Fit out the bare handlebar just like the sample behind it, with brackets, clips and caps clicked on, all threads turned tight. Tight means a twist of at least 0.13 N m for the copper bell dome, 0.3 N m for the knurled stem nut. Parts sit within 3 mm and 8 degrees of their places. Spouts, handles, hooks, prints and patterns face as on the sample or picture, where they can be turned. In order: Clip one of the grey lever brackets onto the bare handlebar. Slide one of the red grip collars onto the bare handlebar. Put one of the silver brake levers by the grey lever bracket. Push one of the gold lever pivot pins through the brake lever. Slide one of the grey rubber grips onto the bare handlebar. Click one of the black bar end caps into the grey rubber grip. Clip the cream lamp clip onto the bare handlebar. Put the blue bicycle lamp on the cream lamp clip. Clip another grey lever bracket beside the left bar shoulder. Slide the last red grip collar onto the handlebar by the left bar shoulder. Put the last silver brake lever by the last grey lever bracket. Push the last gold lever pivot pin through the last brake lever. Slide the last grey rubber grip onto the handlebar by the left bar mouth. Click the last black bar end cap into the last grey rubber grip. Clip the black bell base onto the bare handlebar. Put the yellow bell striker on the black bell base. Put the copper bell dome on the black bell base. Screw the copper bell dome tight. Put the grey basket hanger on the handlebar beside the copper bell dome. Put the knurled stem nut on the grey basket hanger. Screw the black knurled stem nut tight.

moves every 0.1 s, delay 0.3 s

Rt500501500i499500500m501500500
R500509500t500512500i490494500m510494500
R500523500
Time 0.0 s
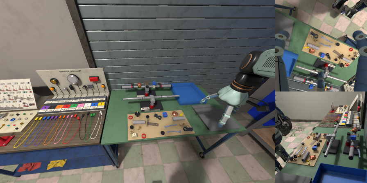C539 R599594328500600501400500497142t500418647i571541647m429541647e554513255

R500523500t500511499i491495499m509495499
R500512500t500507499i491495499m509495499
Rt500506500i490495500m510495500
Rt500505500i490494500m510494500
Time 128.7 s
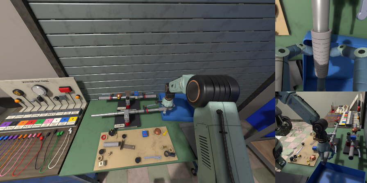C539 R558660384503600507540493591038t500476632i519515633m472517633e552546308

R488501500491500498500
R488501500485500497500
R488501500484500496500
R488501499486500496500
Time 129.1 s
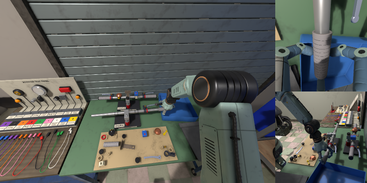C539 R556660385500596527541476588040t500476633i519515632m468518633e552540304

R489501499489500497500
hold
R489501499498500498500
hold
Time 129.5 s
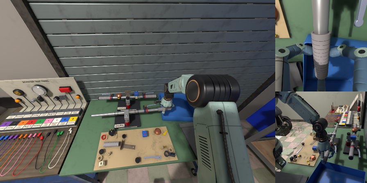C539 R555660384502600506540494591040t500476633i519515632m469519633e551547309

R490501499
Rt500503498i499495499m514491498
R492501500t500506497i495493497m518489495
R494501500t500509495i491491494m523486492
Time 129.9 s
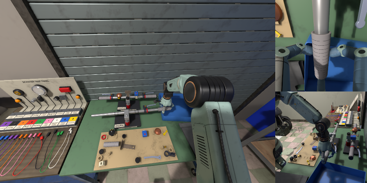C539 R555660384503600501540498591040t500476633i519515631m468519633e551549311

R494501500t500510494i490491493m523486491
hold
hold
Rm521488492
hold
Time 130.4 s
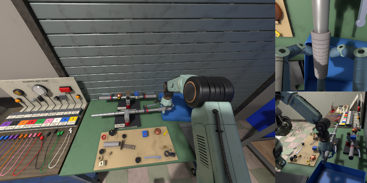C539 R556660384503600501541498591038t500476633i518514631m470517632e551549311

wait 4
R493501499508500500500
R493501499516500501500
R492500499519500501500
R492501500519500501500
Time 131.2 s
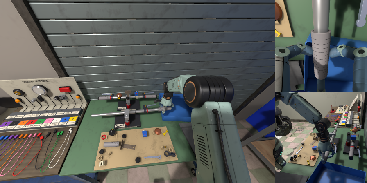C539 R556660384503600502540497591037t500476632i518514631m471516632e551549311

R492502500520500501500
R491501500520500501500
R491500500516501501500
R493501500511501500500
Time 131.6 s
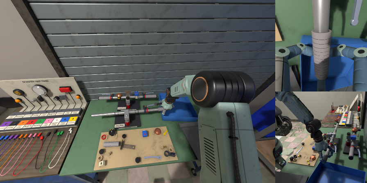C539 R555660385499596529541474587036t500477631i518514632m473517631e552541304

R495501499506501499500
hold
hold
hold
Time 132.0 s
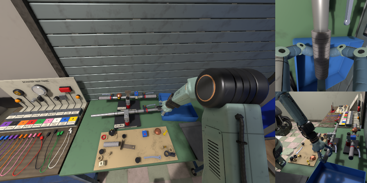C539 R554659386498588547542458580036t500477631i519514632m473517631e552537301

R495502497502500499500
hold
hold
hold
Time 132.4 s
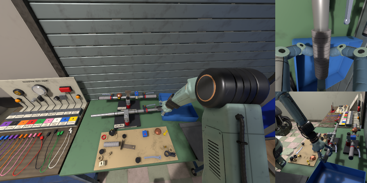C539 R554659386498588548542457580035t500477631i519514632m474516631e552537300

hold
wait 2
R496502498500500500500
R496502498498500499500t500509496i489491492m517490494
R496502498495500499500
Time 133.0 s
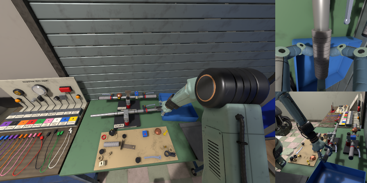C539 R554659386498587549542456580035t500477631i519514632m474516631e552537300

R497502499492501498500
R498503499489501497500
R497503499485501496500
R497503499483500496500
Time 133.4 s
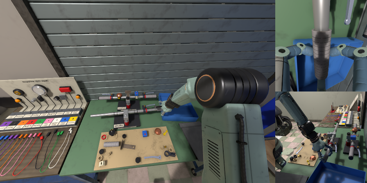C539 R554659385497588547541458581035t500477632i519514632m475516631e552537301

R497503499482500496500
R497502499487500497500
Rt500510494i490492495m515491495
hold
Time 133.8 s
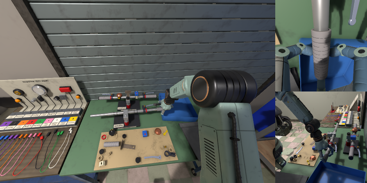C539 R554660385500596527541475588034t500476633i519513631m475514631e551540304

hold
R500502499t500509494i491494496m513493496
R502502500t500504498i496497499m506497499
R504502500t500499500i500501500m499500500
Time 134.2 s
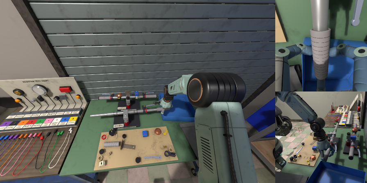C539 R554660385501599517541484590034t500476633i519513630m476514631e551543307

R506502501t500497500i501502500m497502501
R509502501t500495500i503502500m495503505
R512501501t500492501i506503502m491506509
R513500502i506503503m489506510
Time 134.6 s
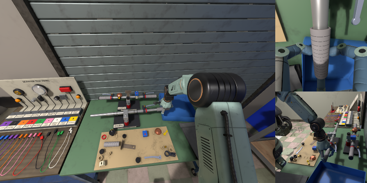C539 R555660385502599517541484590034t500475633i521513631m477513630e552543307

R512500502t500497501i505502502m490505507
R508500501m499500499
Rm504498495
Rm505497494
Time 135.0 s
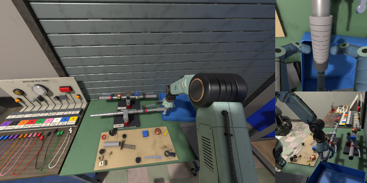C539 R559660385503599516541484590049t500468634i525516633m470518638e553544307

hold
R500500500499500502500t500498501i502501502m499500500
R502501499498499509500m499501501
R505502499498497518500
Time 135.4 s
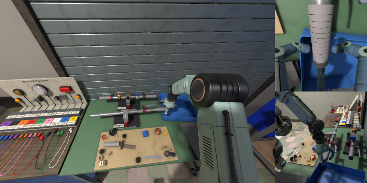C539 R561660385503599516541484590050t500468634i528517633m471517635e554544307

R507502499497496523500
R506502500498496522500
R503501500499498514500
hold
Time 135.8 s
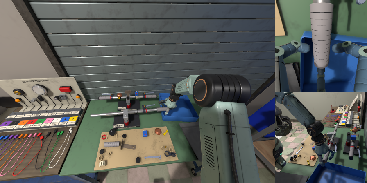C539 R562661385489598514540492591053t500466635i530517635m470517635e559545308

hold
hold
R499500501t500505498i496497498m504497498
R497499502t500506497i496497497
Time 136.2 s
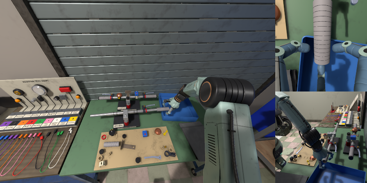C539 R563661385469594511538502593053t500465635i530517635m470517635e565549310

R497499501i496497498
R498500500i497498499m503499499
Ri495497500m505497499
R499500500
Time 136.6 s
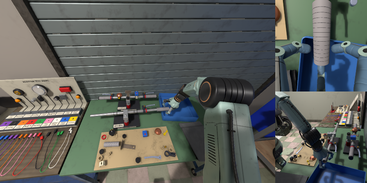C539 R562661385469594511538502593049t500468634i528516634m472516634e565550310

Rt500496501i495498500m505497500
Ri500500499m504498500
Rm504498500
Rm505498500
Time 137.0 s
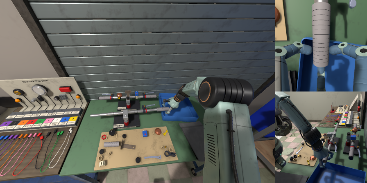C539 R562661385469594511538502592038t500471632i523513633m477513633e565549310

Rt500502499i497498499m502499498
Rt500505498i492496497m506496496
Rt500509496i488493494m510494492
Rt500509496i488493493m513493491
